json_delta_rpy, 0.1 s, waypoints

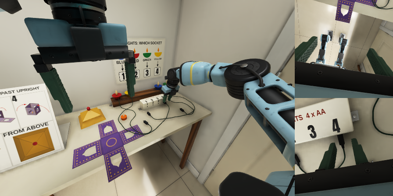R 694 -455 838, 24 -1 -97, -1 -100 1, 34. L 429 -47 1104, 0 0 -100, 0 -100 0, 110. Base. Camera 232 -43 1203, 76 -42 -50, -48 -88 0

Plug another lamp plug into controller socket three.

{"right": {"position": {"x": -62.2, "y": -43.3, "z": 6.3}, "rotation": {"roll": 0.3, "pitch": -0.3, "yaw": 0.4}}, "left": {"position": {"x": -0.4, "y": -0.5, "z": 0.1}}, "base": {"forward": 0.0, "left": 0.1, "turn_left": 0.0}}
